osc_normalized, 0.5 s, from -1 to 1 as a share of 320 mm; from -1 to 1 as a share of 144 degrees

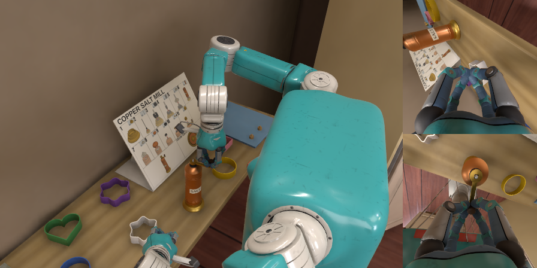R 284 -61 1029, 0 0 -100, -60 -80 0, 10, tips 0 -9 123, 12 0 123, 0 14 123, -10 0 122. L 338 145 909, 28 -77 -58, -66 28 -69, 3, tips 0 8 121, 6 0 120, 0 -8 121, -4 0 120. Base. Camera 56 627 1697, 28 -74 -62, -93 -36 1

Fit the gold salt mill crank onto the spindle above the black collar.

[0.015, 0.064, 0.000, 0.001, -0.003, -0.152, 1.00, 0.000, 0.000, 0.000, 0.000, 0.000, 0.000, 0.000, 0.000, 0.000, 0.000, 0.000, 0.000, 0.000, 0.000, 0.000, 0.000, 0.000, 0.000, 0.91, 0.000, 0.016, 0.014, 0.025, 0.000, 0.018, 0.000, -0.024, 0.018, -0.028, 0.000, 0.019, 0.000, 0.000, 0.000]
